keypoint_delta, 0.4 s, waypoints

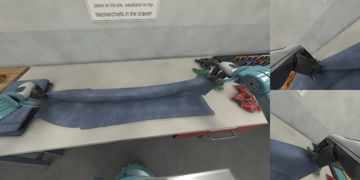R 399 317 367, 9 93 36, 24 -37 90, 0, tips 16 42 123, 19 56 125, 5 56 125. L -492 388 317, -17 90 39, 35 43 -83, 0, tips 18 -44 123, 17 -56 125, 4 -53 124. Base. Head -6 48. Camera 1328, 0 74 67, 100 0 0

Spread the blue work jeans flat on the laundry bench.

R498483554497504487497506488t502524488i501483493m500492496 L497486520503503490503504491t501475488i503517493m501505497 B500500500
